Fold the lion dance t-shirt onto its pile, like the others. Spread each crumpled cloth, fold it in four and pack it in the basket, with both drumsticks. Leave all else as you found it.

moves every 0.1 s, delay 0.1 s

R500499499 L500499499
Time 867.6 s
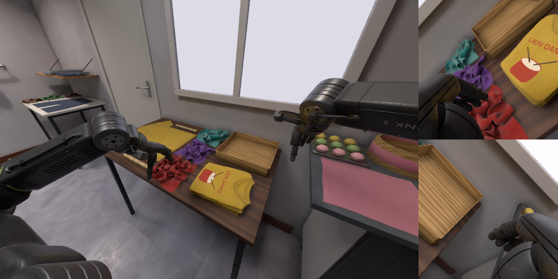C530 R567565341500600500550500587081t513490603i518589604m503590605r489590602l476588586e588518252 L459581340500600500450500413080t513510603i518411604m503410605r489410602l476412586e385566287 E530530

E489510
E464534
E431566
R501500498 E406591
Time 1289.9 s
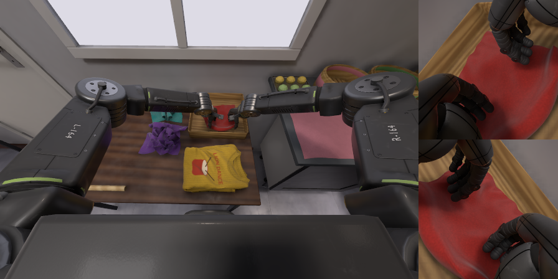C558 R529642359499599486470513594044t512511604i517568605m504567605r490568602l477570591e586554303 L504641360499599487465487407044t513489604i518432605m503433606r490432602l477430592e435561310 E500558

R499461498503499499500 L492452495504500501500e484470499
R499457496504498499500e506485497 L482451490504500501500e474467495
R500455492505497499500e511473492 L471451484505499500500e464467490
R500454487505496499500 L462456478505499499500e454470485
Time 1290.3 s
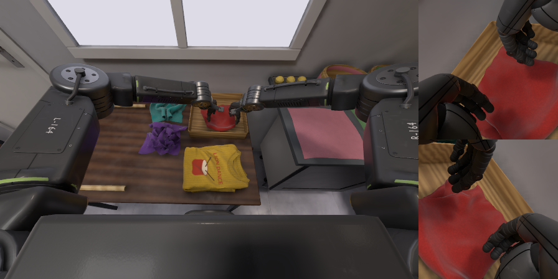C558 R529630359500599490469510595044t512511604i517568605m504567605r490568602l477570591e590548301 L501626359498600491466491406044t513489604i518432605m503433606r490432602l477430592e430552310 E500558

R500455482506496499500 L456463474505499499500
R500462478505496499500 L454472472504499499500
R500469475505498500500 L454479471
R499477472 L456486471502500499500
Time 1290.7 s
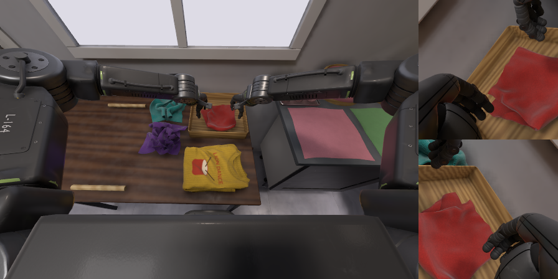C558 R529618356501600495466505594044t512511604i517568605m504567605r490568602l477570591e595540297 L491614354499600497466497406044t513489604i518432605m503433606r490432602l476430592e415544305 E500558

R498483469503499501500 L458490472
R497488469 L462494474
R497492471502500501500 L467496478500500500500
R498496479501500501500 L477498484
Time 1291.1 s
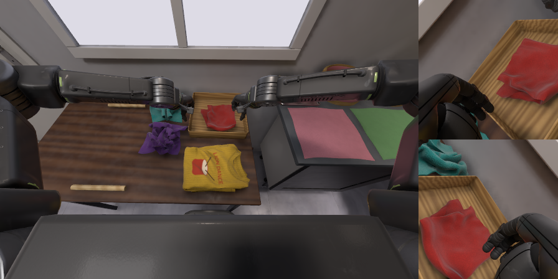C558 R529610347501600500464501593044t512511604i517568605m504567605r490568602l477570591e600537293 L477609345500600500467500406044t513489604i518432605m503433606r490432602l476430592e401543297 E500558

hold
hold
L498500498
hold
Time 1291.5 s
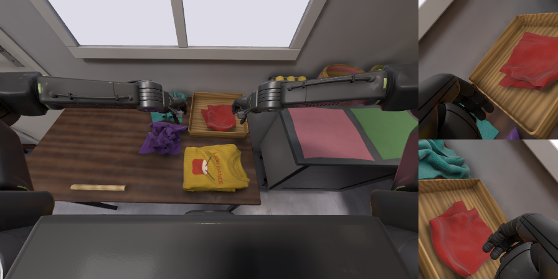C558 R529609342500600501465499593044t512511604i517568605m504567605r490568602l477570591e602538291 L471609341500600500467500406044t513489604i518432605m503433606r490432602l476430592e395543293 E500558

hold
L503501505502499500500e506498505
L506503513504497499500
R500499499 L510505521506495498500
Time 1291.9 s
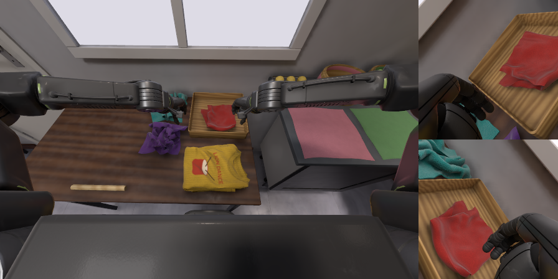C558 R529609342500600500464500593044t512511604i517568605m504567605r490568602l477570591e602538291 L471609341500600500467500406044t513489604i518432605m503433606r490432602l477430592e395543293 E500558

L513507527507494498500
L515508532508494498500
L516510535509494498500
L517512539509493498500
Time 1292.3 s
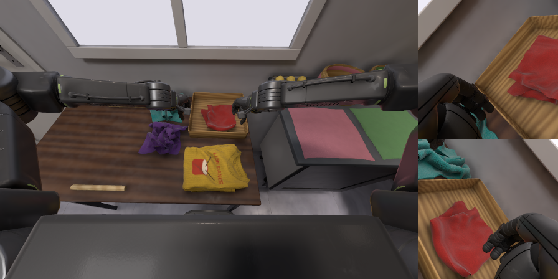C558 R529609342500600500464500593044t512511604i517568605m504567605r490568602l477570591e602538291 L475611350502600507473507404044t513489604i518432605m503433606r490432602l476430592e400545297 E500558

L518514541509493498500e530518520
L518515544509494498500e533516520
L518516547509494498500
L518518552508495498500
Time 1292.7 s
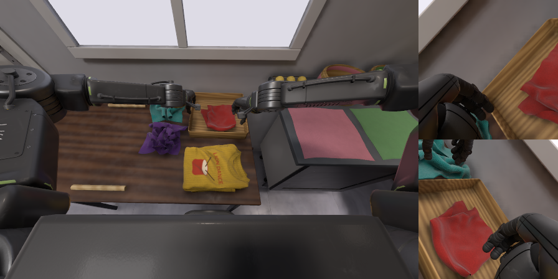C558 R529609342500600500464500593044t512511604i517568605m504567605r490568602l477570591e602538291 L481616363503599515480515403044t513489604i517432605m503433606r490432602l476430592e408550302 E500558

L518519556508495499500
L518521558508496499500
L517522556507496499500e551526514
L515523549507497499500
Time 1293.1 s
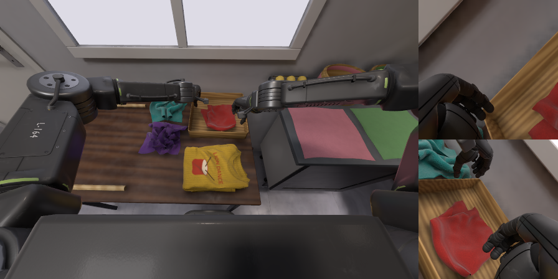C558 R529609342500600500464500593044t512511604i517568605m504567605r490568602l477570591e602538291 L486621378503598521484521404044t513489604i518432605m503433606r490432602l476430592e420556308 E500558

L513524541506497499500
L509526528
L505529517
L502532508
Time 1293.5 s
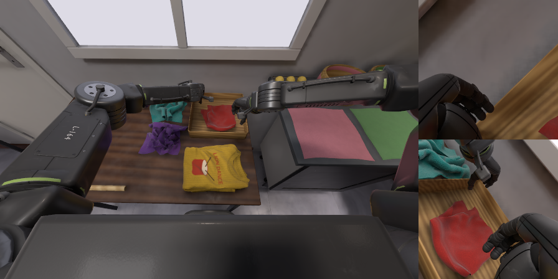C558 R528610341500600500464500593044t512511604i517568605m504567605r490568602l477570591e602538291 L490630393503596526487527404044t513489604i517432605m503433606r490432602l476430592e434564310 E500558

L500534503
L499534500
L499531499
L499522499
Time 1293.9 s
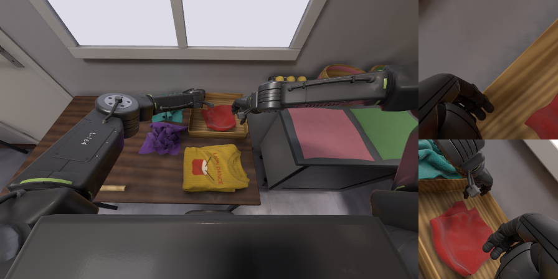C558 R528610342500600500464500593044t512511604i517568605m504567605r490568602l477570591e602538291 L491640395504596527488528405044t513489604i517432605m503433606r490432602l476430592e440572309 E500558

hold
hold
hold
hold
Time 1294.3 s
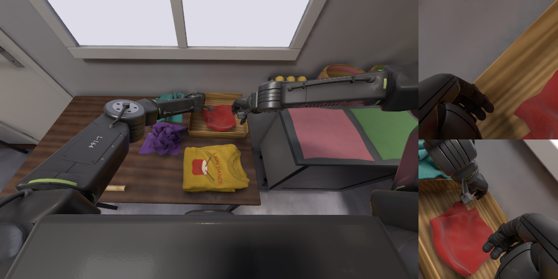C558 R528610342500600500464500593044t512511604i517568605m504567605r490568602l477570591e602538291 L491645395503596528488528405044t513489604i517432605m503433606r490432602l476430592e443576308 E500558

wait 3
L499500499
L499501499
hold
hold
L500501499
hold
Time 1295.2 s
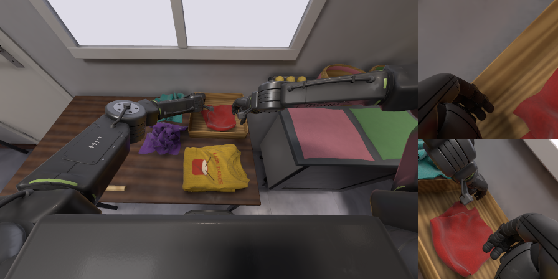C558 R528610342500600500464500593044t512511604i517568605m504567605r490568602l477570591e602538291 L491645395503596528488528405044t513489604i517432605m503433606r490432602l476430592e443576308 E500558

L500501499
hold
L499501499
hold
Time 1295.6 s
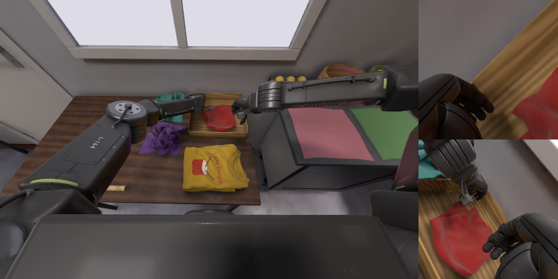C558 R528610342500600500464500593044t512511604i517568605m504567605r490568602l477570591e602538291 L491646395504596528488528405044t513489604i517432605m503433606r490432602l476430592e444576308 E500558

hold
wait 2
L499500498
L499501497
hold
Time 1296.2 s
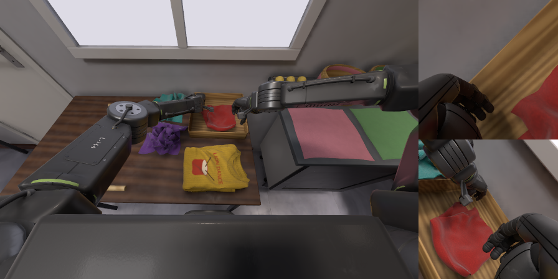C558 R528610342500600500464500593044t512511604i517568605m504567605r490568602l477570591e602538291 L491646395504596528488528405044t513489604i517432605m503433606r490432602l476430592e444577308 E500558

L499501497
hold
L500501498
hold
Lt500502501
L501500499t500503501
L503500500
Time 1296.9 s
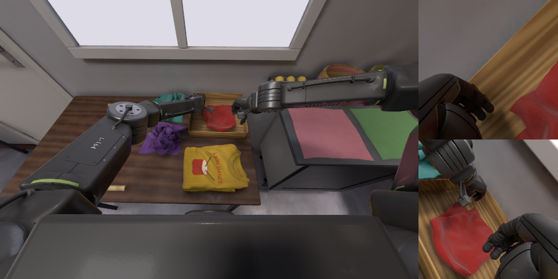C558 R528610342500600500464500593044t512511604i517568605m504567605r490568602l477570591e602538291 L491647395503596527488528405042t512487604i517432605m503433606r490432602l476430592e444577308 E500558

L505500501
L507500501t501504500
L508500501
L509500500
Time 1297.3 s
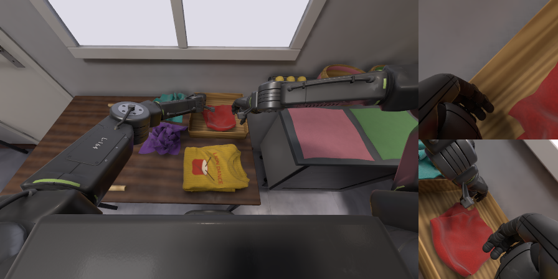C558 R528610342500600500464500593044t512511604i517568605m504567605r490568602l477570591e602538291 L492646395503596527488528405044t511489605i517432605m503433606r490432602l476430592e445577308 E500558

L509500500t502502500
L509500500t503502500
L507499501t503501500
L505499500t503501500
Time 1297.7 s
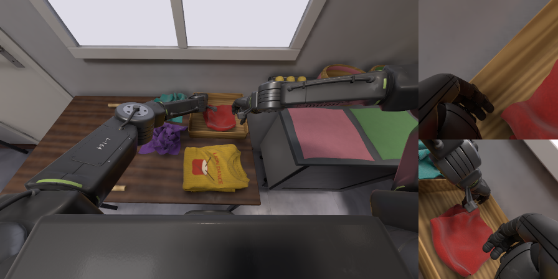C558 R528610342500600500464500593044t512511604i517568605m504567605r490568602l477570591e602538291 L495646396503596527488528405045t512490605i517432605m503433606r490432602l476430592e448578307 E500558

hold
Lt502500500
hold
hold
L498490498t500499500
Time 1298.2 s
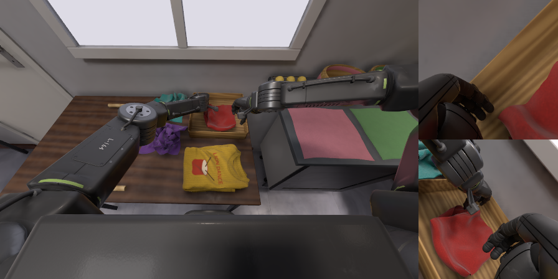C558 R528610342500600500464500593044t512511604i517568605m504567605r490568602l477570591e602538291 L496646396503596527488528405045t514490604i517432605m503433606r490432602l476430592e450578307 E500558

L496481497
L493471496t499499500
L490465492
L488460486498501500500
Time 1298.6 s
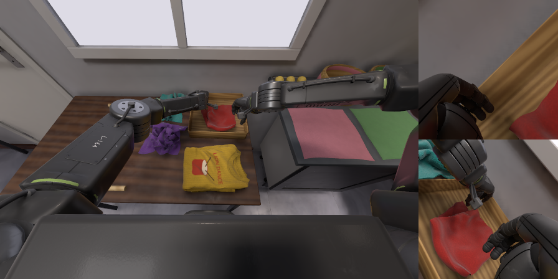C558 R528610342500600500464500593044t512511604i517568605m504567605r490568602l477570591e602538291 L495641396503596528488528405044t514490604i517432605m503433606r490432602l476430592e446575308 E500558

L486457478497502500500e457467504
L484456468495503500500e454463502
L482457459493504501500
L479461453492505501500
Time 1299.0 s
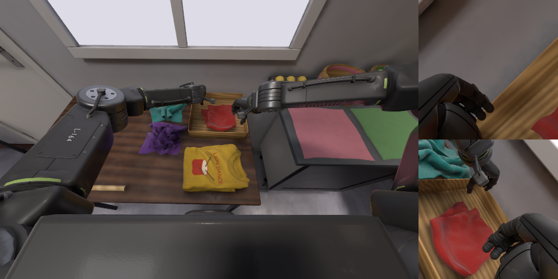C558 R528609341500600500464500593044t512511604i517568605m504567605r490568602l477570591e602538291 L491628389504597526486526404044t513489604i517432605m503433606r490432602l476430592e434566309 E500558

L478466449491505501500
L477472448491506501500
L476476447491506502500e457474484
Re496497502 L476480447491506502500e460476482
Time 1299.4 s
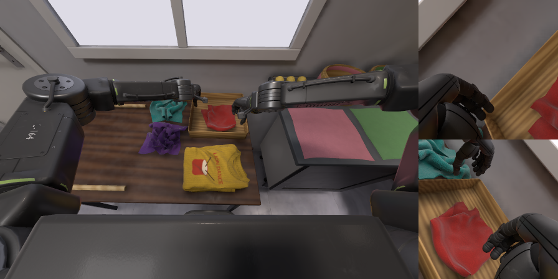C558 R529610342500600500464500593044t512511604i517568605m504567605r490568602l477570591e602538291 L485618375504598518481518404044t513489604i517432605m503433606r490432602l476430592e418557307 E500558

L475483447491506502500e462480480
Re497496502 L475486447491506502500e463482478
L476489448492506502500e467485478
L477492451492506502500
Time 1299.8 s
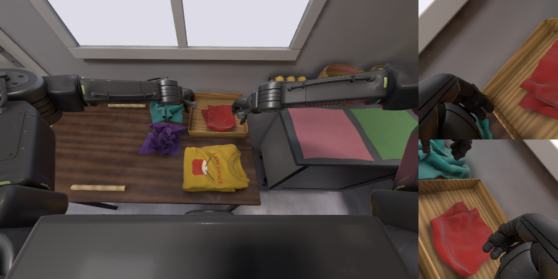C558 R528610342500600500464500593044t512511604i517568605m504567605r490568602l477570591e601537291 L478614361503599511476511404044t513489604i517432605m503433606r490432602l476430592e406550301 E500558

L479494454493505502500
L481496459493505502500
L484497464494504502500
L488499475
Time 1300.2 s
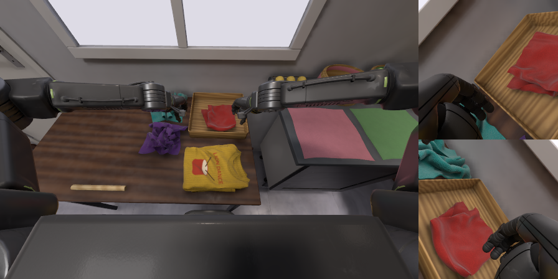C558 R529609342500600500464500593044t512511604i517568605m504567605r490568602l477570591e601537291 L471611346501600504469504405044t513489604i517432605m503433606r490432602l476430592e396547294 E500558

L494499485497502501500
L497500493
L499500497499501500500
L500500498
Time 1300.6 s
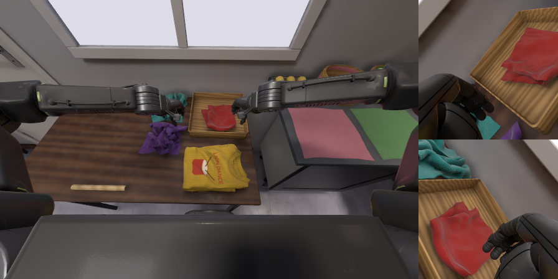C558 R529610342500600500464500593044t512511604i517568605m504567605r490568602l477570591e601537291 L468611341500600501467501405044t513489604i517432605m503433606r490432602l476430592e393546291 E500558

hold
B500501500
B498507500
B496518500
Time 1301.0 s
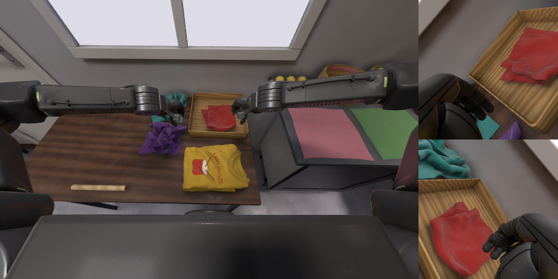C558 R528610342500600500464500593044t512511604i517568605m504567605r490568602l477570591e601537291 L468611341500600500467500406044t513489604i517432605m503433606r490432602l476430592e393546290 E500558

B493532500
B490545500
B487555500
B486561500
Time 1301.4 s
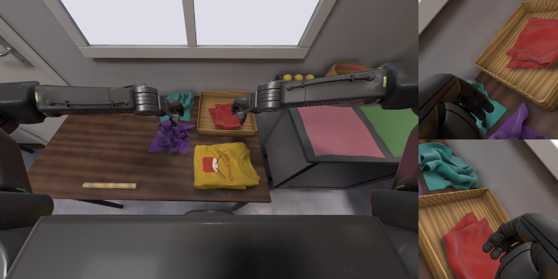C558 R528610341500600500464500593044t512511604i517568605m504567605r490568602l477570591e603537292 L468611340500600500467500406044t513489604i517432605m503433606r490432602l476430592e394546290 E500558

B486564500
B486563500
B487559500
B488553500
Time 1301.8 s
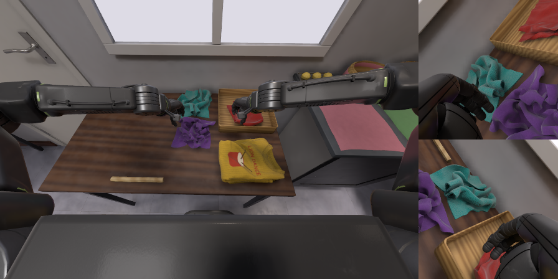C558 R529609342500600500464500593044t512511604i517568605m504567605r490568602l477570591e605537292 L469611341500600500467500406044t513489604i517432605m503433606r490432602l476430592e396546291 E500558

B490544500
B493531500
B496517500
hold
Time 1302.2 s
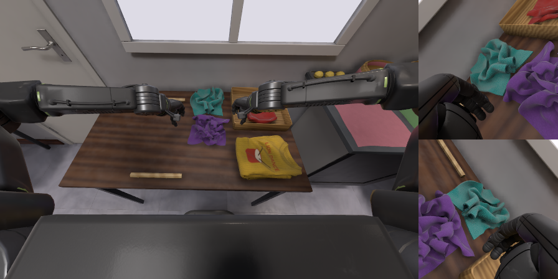C558 R529609342500600500464500593044t512511604i517568605m504567605r490568602l477570591e604537292 L469611341501600500467501406044t513489604i517432605m503433606r490432602l476430592e396547291 E500558

L504499500
hold
hold
hold
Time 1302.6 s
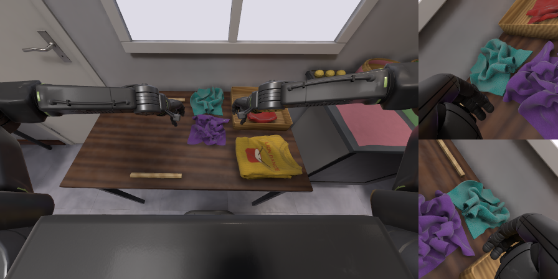C558 R528610342500600500464500593044t512511604i517568605m504567605r490568602l477570591e601537291 L468611341500600500467500406044t513489604i517432605m503433606r490432602l476430592e392546290 E500558

hold
hold
hold
B500499500
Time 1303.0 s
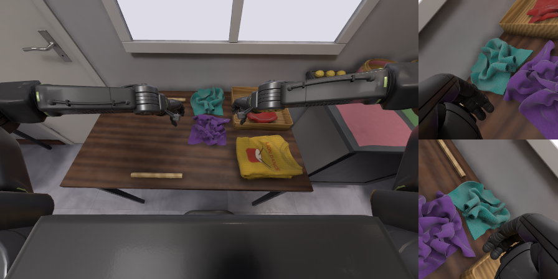C558 R529609342500600500464500593044t512511604i517568605m504567605r490568602l477570591e601537291 L468611341500600500467500406044t513489604i517432605m503433606r490432602l476430592e393546290 E500558

B502492500
B504480500
B507465500
B509453500
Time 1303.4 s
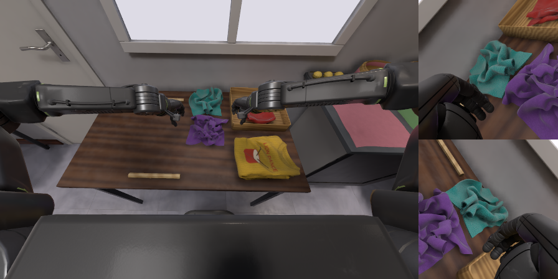C558 R529609342501600500464500593044t512511604i517568605m504567605r490568602l477570591e602537291 L469611341501600500467501406044t513489604i517432605m503433606r490432602l476430592e393546291 E500558

B512443500
B512438500
B512438500
B512442500
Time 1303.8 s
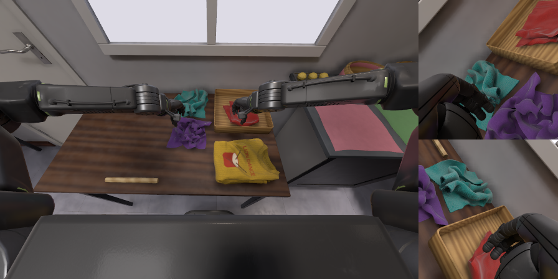C558 R529610342500600500464500593044t512511604i517568605m504567605r490568602l477570591e598537290 L468611341500600500467500406044t513489604i517432605m503433606r490432602l476430592e389546290 E500558

B511450500
B508461500
B505475500
hold
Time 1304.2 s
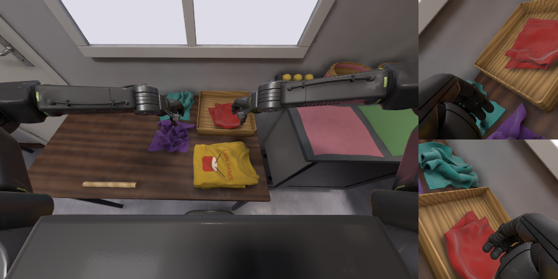C558 R528610342499600500464500593044t512511604i517568605m504567605r490568602l477570591e600537291 L468611341500600500467500406044t513489604i517432605m503433606r490432602l476430592e391546290 E500558

hold
hold
hold
hold
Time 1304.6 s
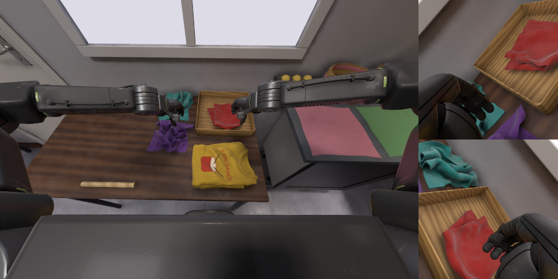C558 R529609342500600500464500593044t512511604i517568605m504567605r490568602l477570591e602537292 L469611341501600500467501406044t513489604i517432605m503433606r490432602l476430592e393546290 E500558

hold
hold
hold
hold
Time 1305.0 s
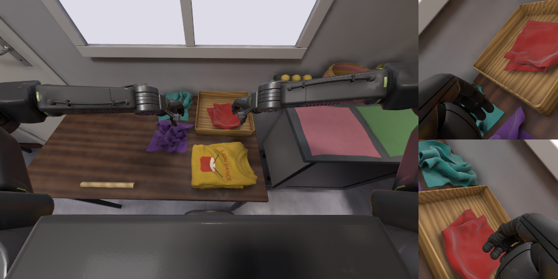C558 R528610342500600500464500593044t512511604i517568605m504567605r490568602l477570591e601537291 L468611341500600500467500406044t513489604i517432605m503433606r490432602l476430592e392546290 E500558

R500502499 L500502499
R500509499e499510501 L500509499e501510501
R500517499e499518501 L501517499e501518501
R500522499e499524500 L500522499e501524500
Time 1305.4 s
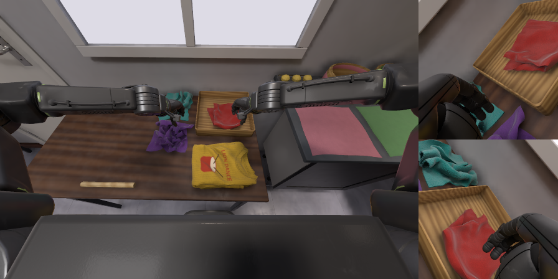C558 R529610342500600500464500593044t512511604i517568605m504567605r490568602l477570591e601537291 L468612341500600500467500406044t513489604i517432605m503433606r490432602l476430592e393546291 E500558

R500520499e500522500 L500520499e501522500
R500513499 L500513499
hold
hold
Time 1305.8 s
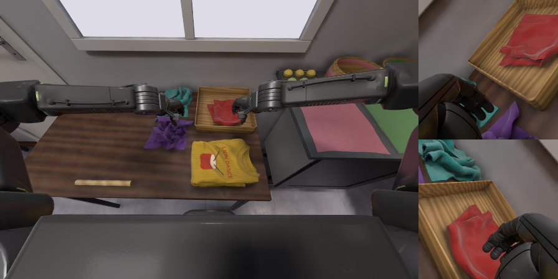C558 R529609342500600500464500593044t512511604i517568605m504567605r490568602l477570591e602536291 L468611341500600500467500406044t513489604i517432605m503433606r490432602l476430592e393546290 E500558

hold
hold
L506500504501499500500t499503500i500497500m500497500r500497500l500497500
L512500510501498500500
L519500516502497499500
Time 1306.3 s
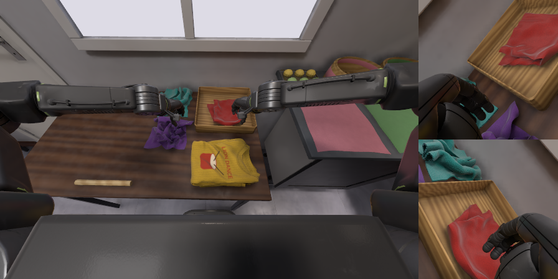C558 R529609342500600500464500593044t512511604i517568605m504567605r490568602l477570591e601537291 L469611341500600500467500406045t513490605i518432605m503432606r490432602l476429592e393546291 E500558

L524500520502496499500t500501500
L527500524503495499500
L529501527503495500500
L531502531503494500500
